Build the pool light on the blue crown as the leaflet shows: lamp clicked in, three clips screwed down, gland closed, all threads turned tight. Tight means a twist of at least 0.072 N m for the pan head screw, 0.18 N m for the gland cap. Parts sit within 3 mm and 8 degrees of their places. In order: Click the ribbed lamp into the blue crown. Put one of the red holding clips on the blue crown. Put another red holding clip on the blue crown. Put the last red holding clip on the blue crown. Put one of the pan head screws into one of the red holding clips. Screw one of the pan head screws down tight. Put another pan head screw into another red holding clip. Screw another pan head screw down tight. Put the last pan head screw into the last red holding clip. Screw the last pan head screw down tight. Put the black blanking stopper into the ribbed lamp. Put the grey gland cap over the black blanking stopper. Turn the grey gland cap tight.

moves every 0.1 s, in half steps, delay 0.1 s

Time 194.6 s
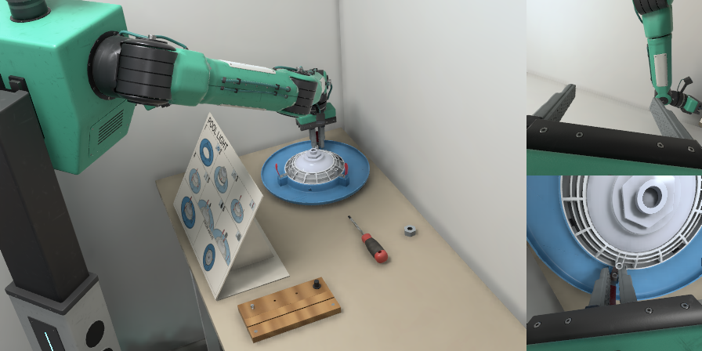C535 R509794688500600500405500469013e495699604 L428699649595473513527596502110e300748597

hold
R497498498500514500495
R497498498500534500500
R495498497500566500500e495500504
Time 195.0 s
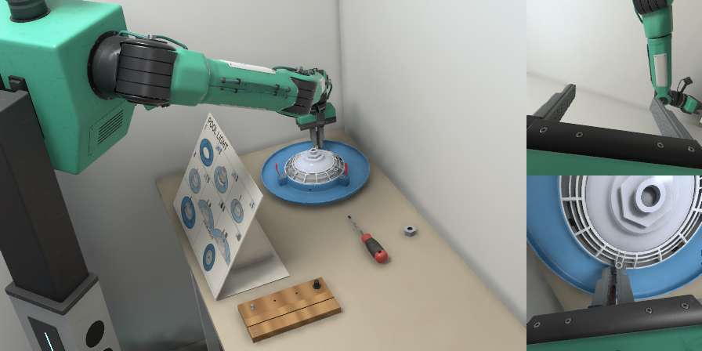C535 R509794688500600500403500475008e495699604 L428699649595473513527596502110e300748597

R494498498500594500500
R494498498500610500497
R494498498500604500500
R496498499500568500500
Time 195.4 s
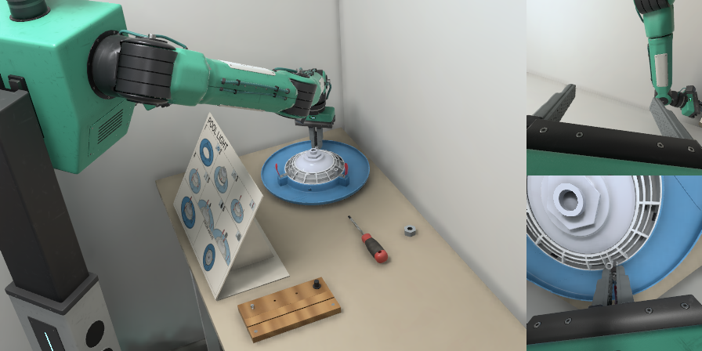C535 R509794688500600500409500541007e495699604 L428699649595473513527596502110e300748597

R497498498500526500500
hold
hold
R497498498500488500506
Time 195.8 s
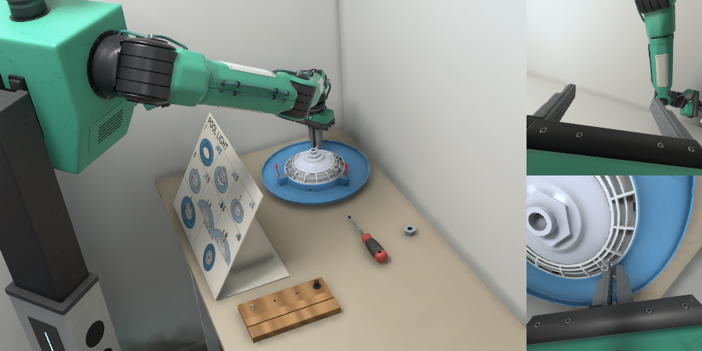C535 R508794688500600500419500559007e494700603 L428699649595473513527596502110e300748597

R497498498500472500500e500494507
R500498497500438500500
R503496500500406500500
R501498498500388500500
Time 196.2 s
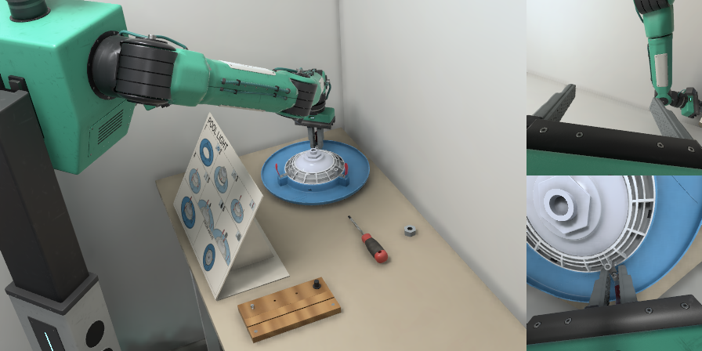C535 R509794688500600500405500530013e495699603 L428699649595473513527596502110e300748597

R500496500500392500500e497492510
R501496498500428500500
hold
hold
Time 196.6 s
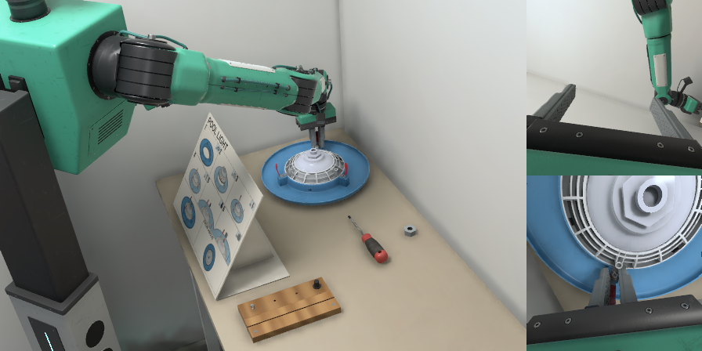C535 R509794688500600500405500469013e495698604 L428699649595473513527596502110e300748597

hold
R497498498501514498494
R497498498501532498500
R494496498500564500500
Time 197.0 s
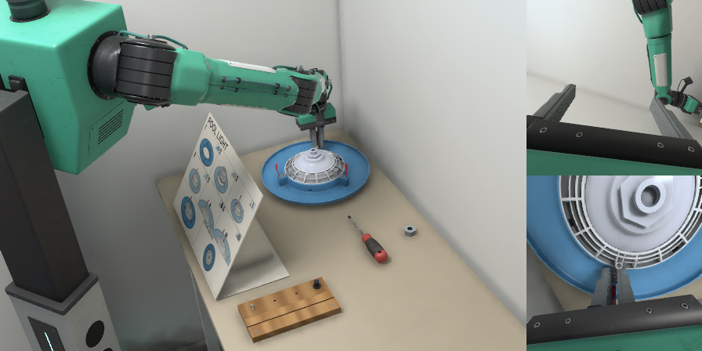C535 R509794688500600501403500475008e495698604 L428699649595473513527596502110e300748597

R494496498500594500500
R493496500500610500500e491504506
R493496500500604500500
R496496499500568500500
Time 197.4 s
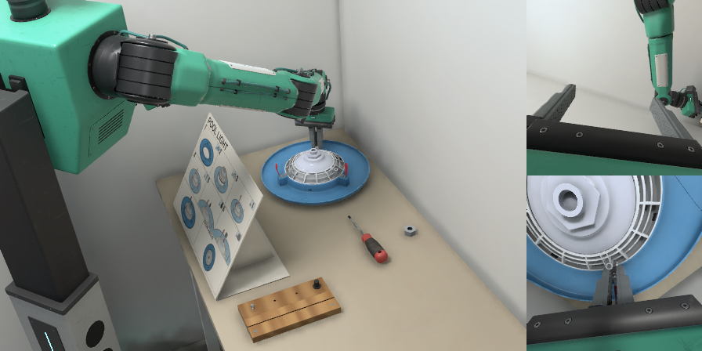C535 R509794688500600500409500541008e495699603 L428699649595473513527596502110e300748597

hold
hold
hold
hold
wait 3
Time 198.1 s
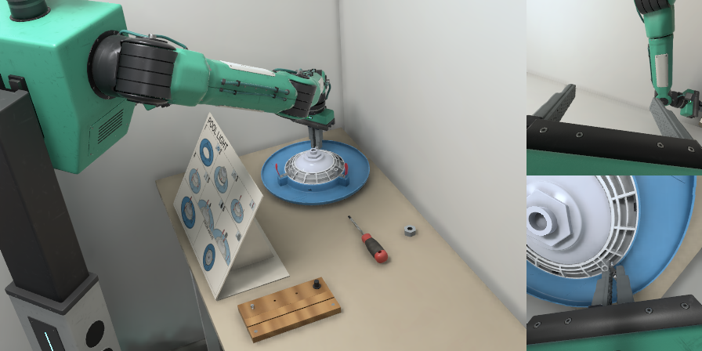C535 R508794688500600500419500558008e494700604 L428699649595473513527596502110e300748597

R498494499500490500505
R498494499500474500500
R500496497500438500500
R501498496500404500500e501492506
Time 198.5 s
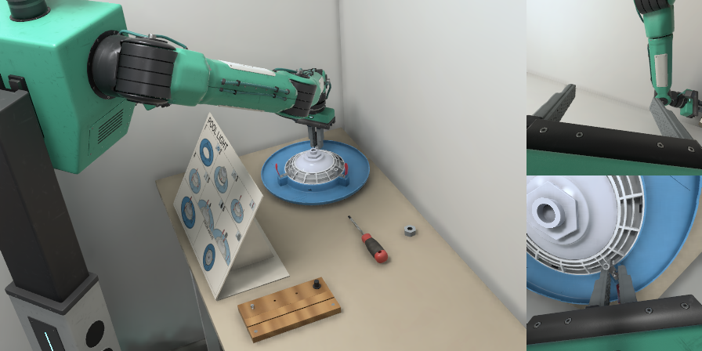C535 R509794688500600500411500546013e494700604 L428699649595473513527596502110e300748597

R501498498500388500500
R501496498500392500500
R498498499500432500500
R500498497501474498500
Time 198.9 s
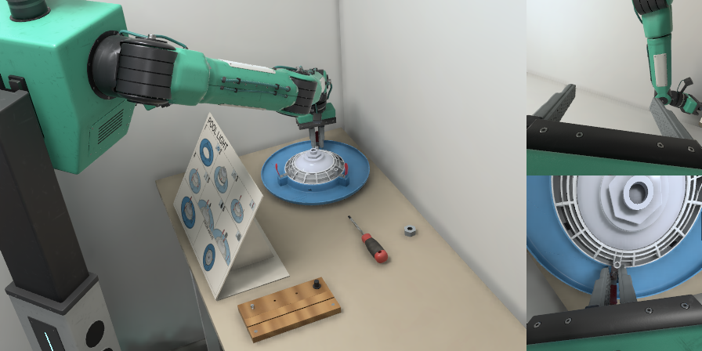C535 R509794688499600500404500473013e495698604 L428699649595473513527596502110e300748597

hold
hold
R496496499500514500495
R496496499500532500500
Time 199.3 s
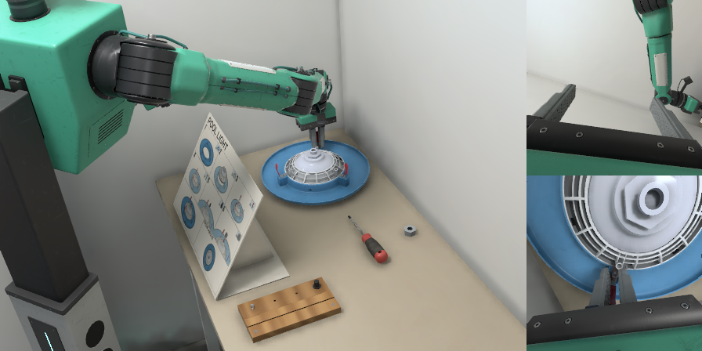C535 R509794688500600501405500470013e495698604 L428699649595473513527596502110e300748597

R494498498500564500500
R494498498500594500500e494502505
R494498498500610500497
R496498499500606500500
